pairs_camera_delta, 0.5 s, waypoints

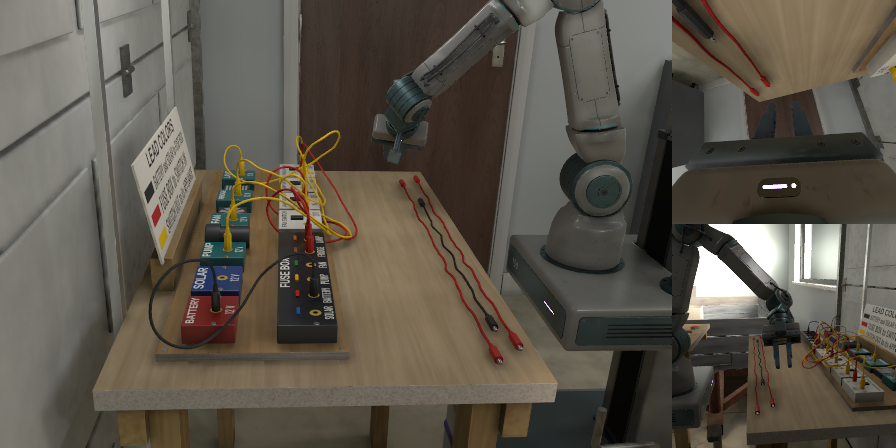R 128 -156 1501, -5 37 93, -99 -16 1, 22. Base. Camera 1266, 3 -93 -36

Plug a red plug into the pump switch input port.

position x=+36 y=+38 z=+16 rotation rx=+8.6 ry=-4.1 rz=-9.5 | base forward=+0 left=+0 turn_left=+0.0
